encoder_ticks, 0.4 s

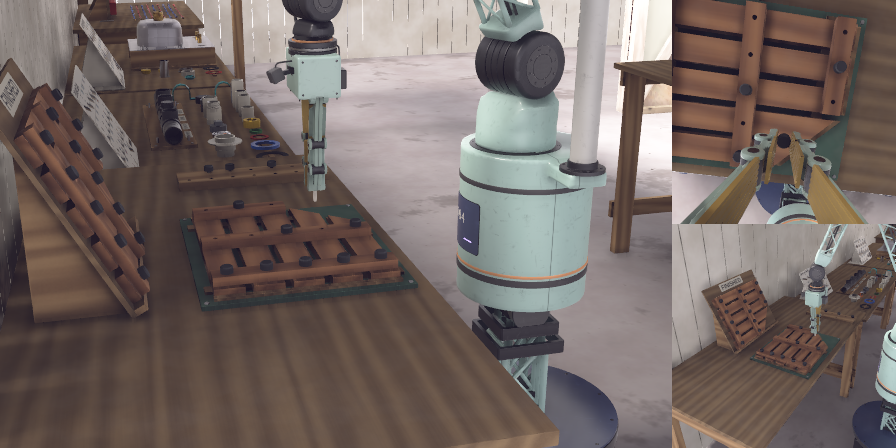R joints -17 22 136 -4 22 21, 508 140 120, 0 -3 -100, 0 -100 3, 20. Torso joints 65. Base. Camera 857 1799 613, -22 -92 -33, -97 23 -1
1850,2298,3600,2002,2299,2290,20,65,0,0,2048

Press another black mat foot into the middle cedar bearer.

1780,2319,3566,2047,2307,2317,0,65,0,0,2048
